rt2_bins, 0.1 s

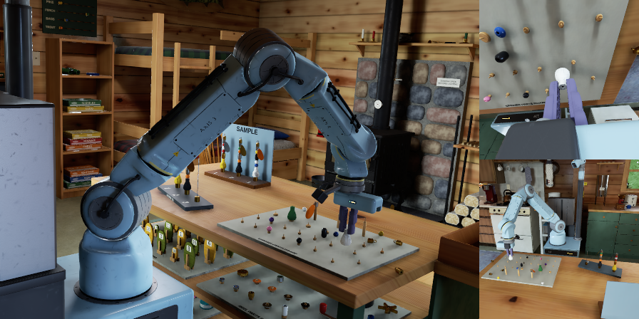R 525 -225 68, -1 0 -100, 8 -100 0, 11. Base. Camera -426 -871 432, 67 72 -19, 74 -67 6

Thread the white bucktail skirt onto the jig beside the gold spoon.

0 126 146 138 128 128 125 225 128 128 128
